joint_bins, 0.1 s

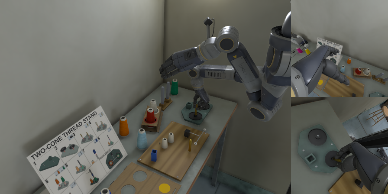R joints -1 25 -3 56 -4 -96 162, 471 -214 71, 35 14 -93, -86 -34 -37, 2, tips 14 38 124, 25 56 125, 5 53 124, -10 43 56, -22 42 51. L joints -70 34 55 133 -36 -92 39, 452 120 452, 44 -41 -80, -73 -69 -4, 96, tips 15 12 123, 21 -106 124, 4 -106 125, -13 -107 122, -28 -104 102. Torso joints 781. Base. Camera 78 919 865, 47 -71 -53, -84 -54 -2

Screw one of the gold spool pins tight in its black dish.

127 128 129 128 128 128 133 0 128 128 128 128 127 127 128 128 128 128 128 128 128 128 128 128 128 128 128 128 128 128 255 128 128 128 128 128 128 128 128 128 128 128 128 128 128 128 128 128 128 128
